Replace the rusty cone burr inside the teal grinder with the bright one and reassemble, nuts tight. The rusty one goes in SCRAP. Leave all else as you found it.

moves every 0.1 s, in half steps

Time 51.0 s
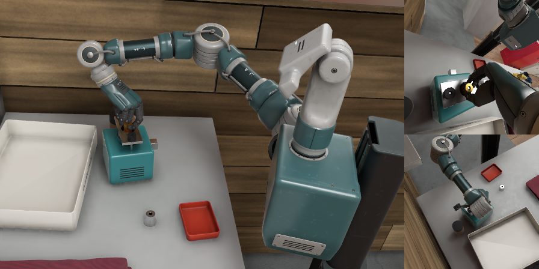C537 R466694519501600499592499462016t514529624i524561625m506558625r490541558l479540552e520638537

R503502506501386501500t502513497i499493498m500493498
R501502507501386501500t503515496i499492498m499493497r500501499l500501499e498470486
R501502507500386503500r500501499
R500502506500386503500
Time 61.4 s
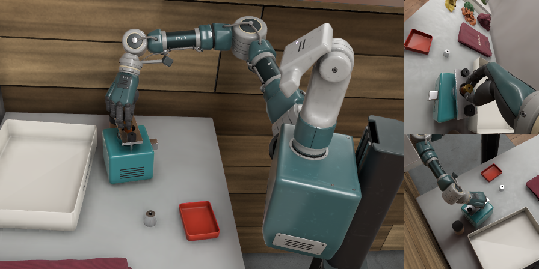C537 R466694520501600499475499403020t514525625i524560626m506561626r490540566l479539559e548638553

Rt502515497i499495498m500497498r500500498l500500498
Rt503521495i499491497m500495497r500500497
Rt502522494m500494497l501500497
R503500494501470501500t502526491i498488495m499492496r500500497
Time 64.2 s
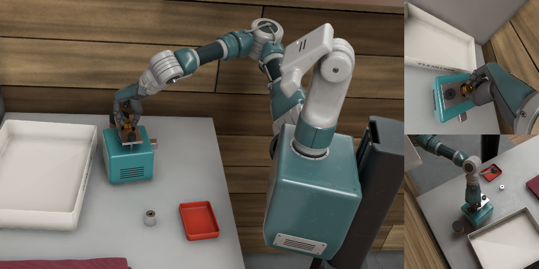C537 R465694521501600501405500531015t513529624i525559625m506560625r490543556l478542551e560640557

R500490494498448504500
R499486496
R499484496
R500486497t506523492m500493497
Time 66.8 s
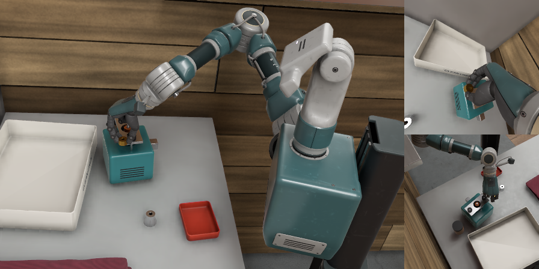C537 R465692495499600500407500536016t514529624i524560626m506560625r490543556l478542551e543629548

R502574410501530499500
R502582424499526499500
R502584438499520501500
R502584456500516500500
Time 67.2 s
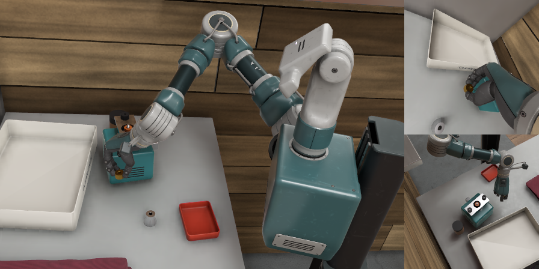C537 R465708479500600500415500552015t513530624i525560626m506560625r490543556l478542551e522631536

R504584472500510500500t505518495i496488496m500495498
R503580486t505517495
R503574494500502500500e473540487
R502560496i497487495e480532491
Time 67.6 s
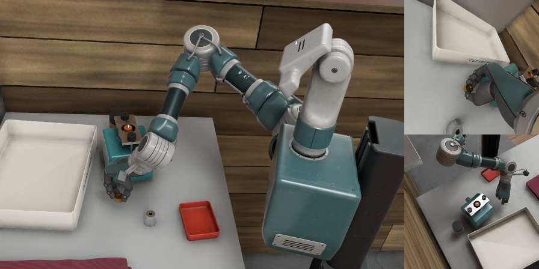C537 R465723476500600500417500556016t514529624i524560626m507561625r490543556l478542551e514640531

R502548496e486528494
R501536499e492522497
R501524499
R501512499
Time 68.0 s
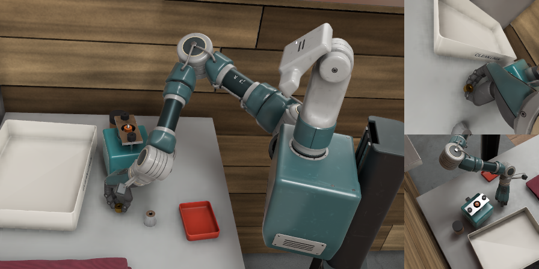C537 R465733476500600500417500556016t514529624i524560626m507561625r490543556l478542551e511644530

Rt503514497i498490497m500496499
R501502499t501505499i499497499m500499500
R501504499t500500499i500501500m500501500
Rt500499500i500502500m500502500
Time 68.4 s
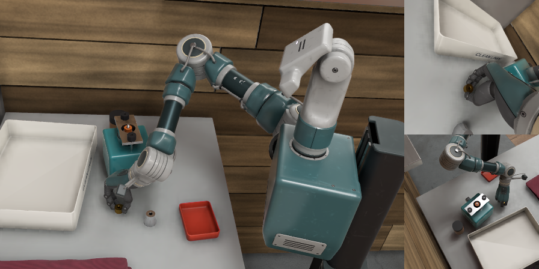C537 R465734476499600500417499556018t514527625i524561626m506561625r490543556l478542551e511644530

Rt500499500i500502500m500503500
Rt500498500i500502500m500503500
Rt501495500i500508500m500506500r500499501l500499501
Rt501493500i500513500m500508500r500499502
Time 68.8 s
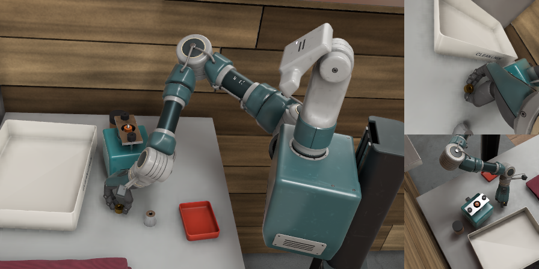C537 R465734476499600500417500556023t514526624i524563626m507564625r490543556l478542551e511645530

Rt501496500i500513499m500507500r500498506l500499504
Rt500499500i500510499r500499504
Rt500501500i500504499r500499503l501499506
Ri500498500r500500502
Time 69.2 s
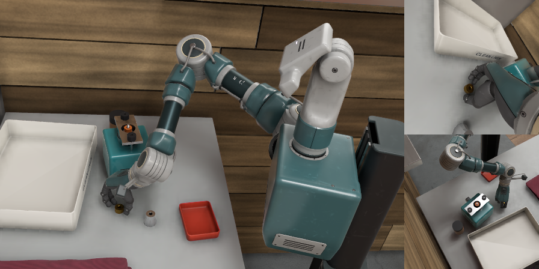C537 R465734476500600500417500556038t515521624i524577625m507571625r490541561l478540554e511645530

R501496499i500495501l501499504
R500490497r500500502l500500502
R501472499500502500500t500503500i500498500m500498500r500500504
R501444501500510500500t500502500m500499500l500500501
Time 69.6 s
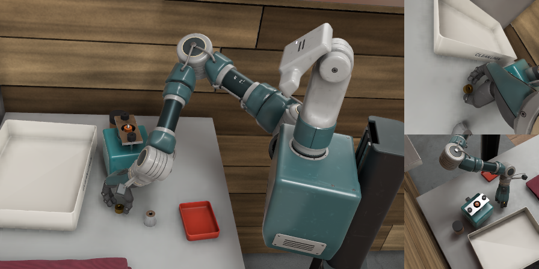C537 R465732476500600500417500556035t515522624i524572625m507571625r490541564l479539559e511643530

R500418508500524500500t501509498i500496499m500496499r500500501l500500499
R497398517500546500500t500501500i500497500m500499500r500500501l501500500
R497388525503568500500t500508499i500497500m500496499r500500499
R496382534503590500500t499497501i500501501m500501501r500500501l500500501e502444476
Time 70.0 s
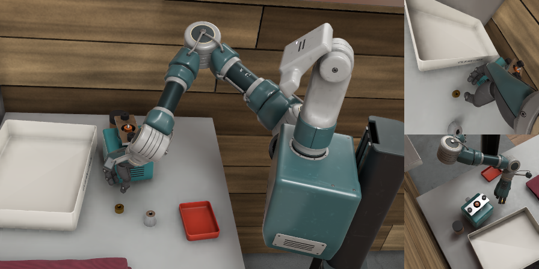C537 R464713479499600500437500578027t515527624i524569625m507569625r490540566l479539559e514634530

R498384541503604497500i500500501e499444470
R498388544503612497500e504428460
R496400545503612497500t500498500i500499500e504422452
R496422545501614499500e502440456
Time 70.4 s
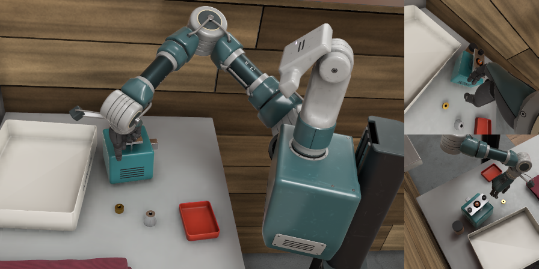C537 R464691488500600500505500600030t515525624i524569626m507570626r490540566l478539560e515620522

R498448544501614499500e497464465
R498474544501612499500e489492477
R498488544501612499500e487510493
R499498545501612499500
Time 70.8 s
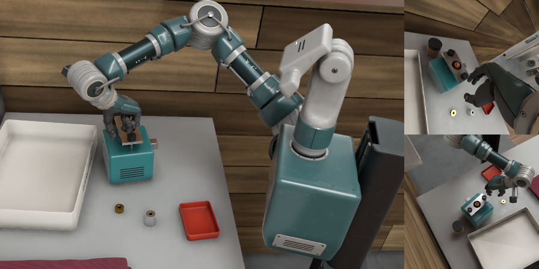C537 R463684497500600500574500567030t515524624i524569626m507570626r490540566l478539560e514617518

R499500545501612499500
R499500545501610499500
R499500542501610499500
R499498542501612499500
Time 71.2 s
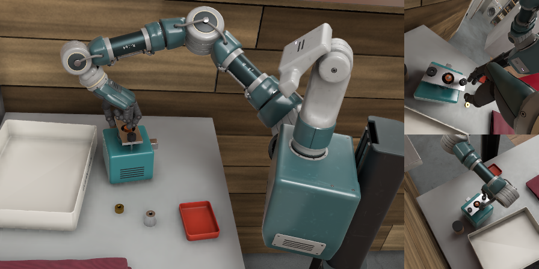C537 R463684506500600500600500497030t515524624i524569626m507570626r490540566l478539560e514623523

R499498542501612499500
R500498544501612499500e538532560
R500500544501610499500e552532566
R500498544500612500500e566532572
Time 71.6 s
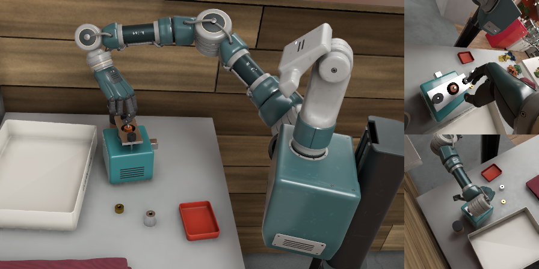C537 R462684516501600500569499428030t515524624i524569626m507570626r490540566l478539560e522628534

R499496542500612500500e577534573
R500496541501612499500e589536570
R500498541501610499500
R499498540501604499500e592526550
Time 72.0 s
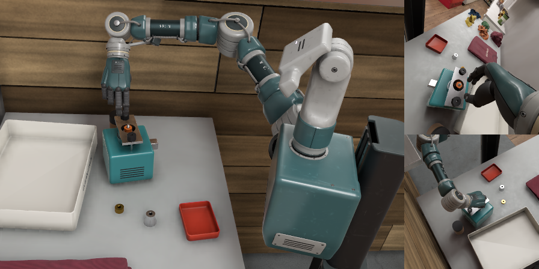C537 R462684525501600500499500400030t515524624i524569626m507570626r490540566l478539560e539634548

R499500534500594500500e585524540
R499506528500578500500e569520529
R501512518500558500500e549520520
R501516510501534501500e529522513
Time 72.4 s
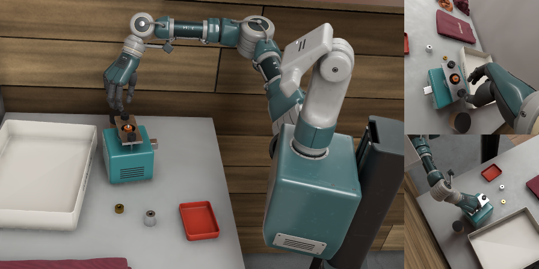C537 R462686532500600499446499416030t515524624i524569626m507570626r490540566l478539560e553638554

R501516504501516501500e514520509
R503510500
R503504497
R502500496500500500500
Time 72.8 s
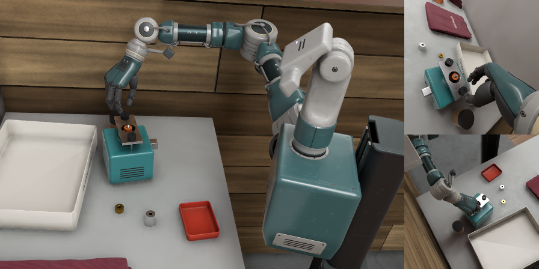C537 R461688532500600499440499420030t515524624i524569626m507570626r490540566l478539560e555640556

hold
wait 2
R503502497
R503508497
R503518497
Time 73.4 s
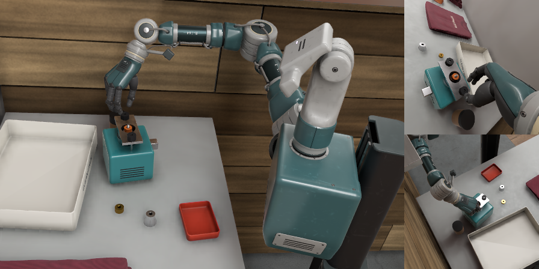C537 R461689532500600499440499420030t515524624i524569626m507570626r490540566l478539560e555640556

R503526497
R502528496
R502522496t500503500i500496500m500496500
R502514496t500505500i500494500m500494500
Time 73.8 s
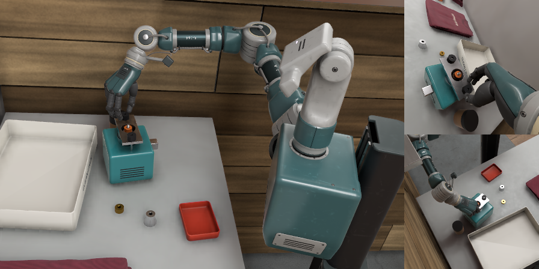C537 R461694532500600499440499420028t515524624i524567626m507568626r490540566l478539560e555642556

R503508497t501500500i500494500m500494500
Ri500493500m500494500
Ri500494500m500494500
Ri500493500m500494500
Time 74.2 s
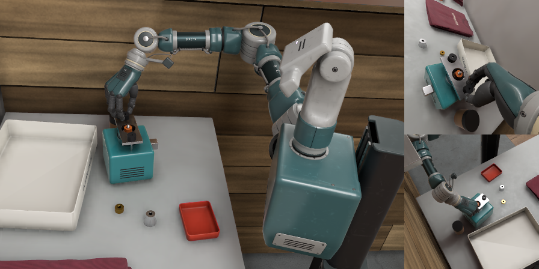C537 R461695532500600499440499420021t515524624i524560626m507560626r490540566l478539560e555642556

Rt500501500i500498499m500494499
Rt500503500i500497499m500498499
Rt501512498i499494498m499496498r500500498l501500499
Rt501519495i498490497m499493496r500500497l501500497
hold
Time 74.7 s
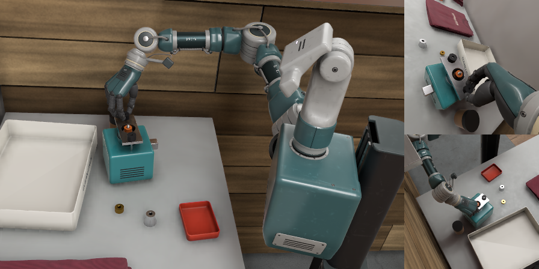C537 R462695532500600499440499420017t515526624i524558626m506558625r490540564l479539558e555642556

Rt502518495i498489496m500491496r500500497l501500497
R501498499500478500500t502516496r500500497l501500498
R503498497501436501500i498490497m500492497l500500498
R504498499501402501500r500500497l500500498
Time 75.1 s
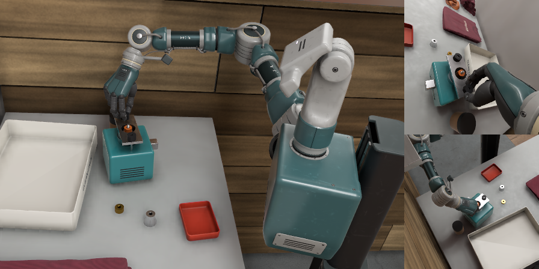C537 R462695532500600500464500407017t516526624i525558626m507558626r491540561l479539555e551642555

R504498499500388500500t501516496i497489496m499491496l500500498
R506500500500386500500t501517496i497488496r500500497l500501498e391498449
R506500500500386500500t500519495i496487495m499490495l500501498
R504500502501386501500r499501498l500501498
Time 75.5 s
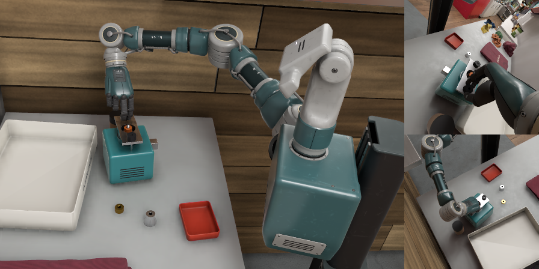C537 R462695532500600499531499405017t516527624i525559626m506558626r491540558l479540553e531642546

R504500502501386501500t501518495
R503502503501390501500l500501499e434476442
R503502503503394500500t500517495r500501499e446452441
R504500504503398500500e464446448
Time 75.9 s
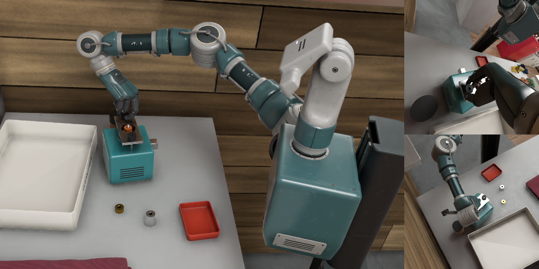C537 R463695532500600499592500460017t515527624i524559626m506558626r490541557l478541551e518638535

R503502506501394501500
R503502506501390501500m500490496r500501499e495466480
R501502504501386501500
R500502503501386501500
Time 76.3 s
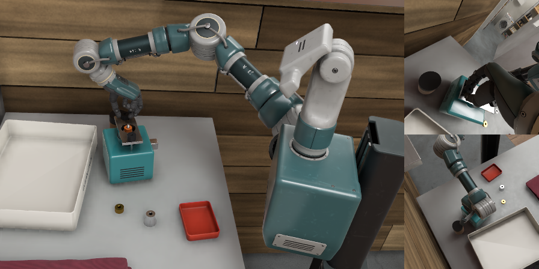C537 R463695533501600500594500533017t514526624i523558626m506558626r490542556l478541551e517630531

R500502503501386501500
R499502501500386503500t503519495i498489496m500491496r500501500
R499502501500386503500e552474531
R499502499500386503500e563488543
